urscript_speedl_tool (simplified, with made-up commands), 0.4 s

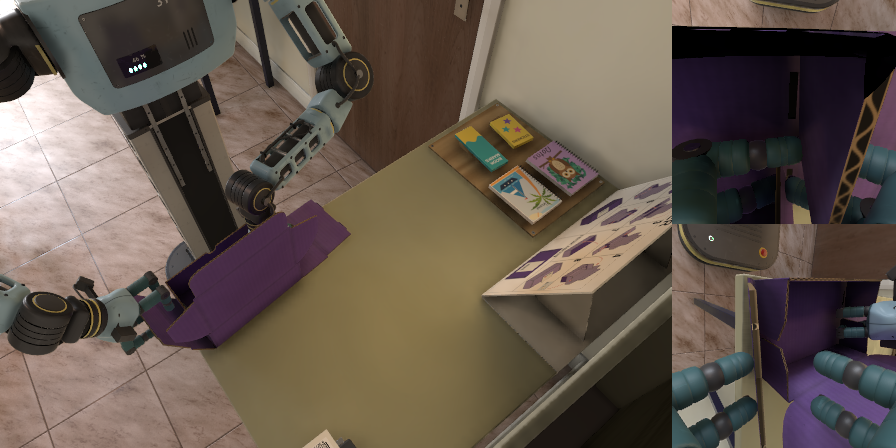R -349 830 375, 44 79 42, 58 -61 54, 38, tips 19 -27 111, 19 27 112, -19 27 112, -19 -27 112. L -164 946 532, 11 99 -11, 73 -1 69, 0, tips 19 18 108, 19 4 100, -19 -7 108, -19 7 107. Base. Camera 938, -4 83 55, 100 5 0

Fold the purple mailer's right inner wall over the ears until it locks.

right: speedl(in_tool([0.001, -0.198, -0.041, -0.39, -0.01, -0.01]), a=5)
right: rq_move(168)
right: set_thumb([0.000, 0.000, 0.000])
right: set_index([0.000, 0.000, 0.000])
right: set_middle([0.000, 0.000, 0.000])
right: set_ring([0.000, 0.000, 0.000])
left: speedl(in_tool([0.000, 0.000, 0.000, 0.00, 0.00, 0.00]), a=5)
left: rq_move(255)
left: set_thumb([0.000, 0.000, 0.000])
left: set_index([0.000, 0.000, 0.000])
left: set_middle([0.000, 0.000, 0.000])
left: set_ring([0.000, 0.000, 0.000])
set_base([0.000, 0.000, 0.000])
